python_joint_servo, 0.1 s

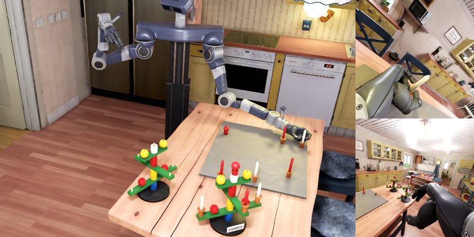R joints 89 76 -19 112 112 -91 33, 339 -302 473, 35 58 -74, 91 0 42, 46, tips 15 16 125, 23 77 126, 6 78 126, -10 40 66, -21 39 59. L joints 47 34 18 47 80 -14 -7, 522 722 65, 97 14 -18, 15 -99 4, 10, tips 18 -29 106, 18 -65 107, 6 -43 74, -10 -41 64, -22 -39 58. Torso joints 692. Base. Camera 2279 104 1063, -89 -4 -46, -6 100 4
right.servo_j([1.546, 1.321, -0.325, 1.946, 1.952, -1.581, 0.569])
right.gripper.move(0.046)
right.move_thumb(0.015, 0.016, 0.125)
right.move_index(0.023, 0.077, 0.126)
right.move_middle(0.006, 0.078, 0.126)
right.move_ring(-0.010, 0.040, 0.066)
right.move_little(-0.021, 0.039, 0.059)
left.servo_j([0.823, 0.598, 0.311, 0.824, 1.395, -0.249, -0.120])
left.gripper.move(0.010)
left.move_thumb(0.018, -0.029, 0.106)
left.move_index(0.018, -0.065, 0.107)
left.move_middle(0.006, -0.043, 0.074)
left.move_ring(-0.010, -0.041, 0.064)
left.move_little(-0.022, -0.039, 0.058)
torso.move(0.692)
base.move(0.000, 0.000, 0.000)

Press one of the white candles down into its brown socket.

right.move_middle(0.006, 0.077, 0.126)
right.move_ring(-0.010, 0.041, 0.065)
right.move_little(-0.021, 0.040, 0.059)
left.move_index(0.017, -0.065, 0.107)
left.move_little(-0.021, -0.039, 0.059)
